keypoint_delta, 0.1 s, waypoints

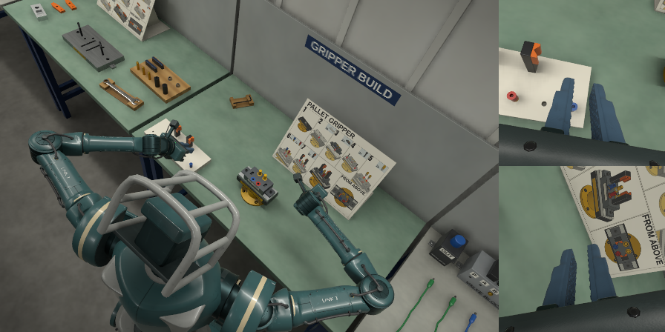R 349 1078 638, 31 75 58, 67 -61 43, 14. L -108 1102 831, 51 69 51, 71 -1 -70, 18. Base. Camera 1253, 9 82 57, 99 -11 0

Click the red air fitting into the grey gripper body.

R500501500500499499500499499 L417554539502500499502501499 B500500500
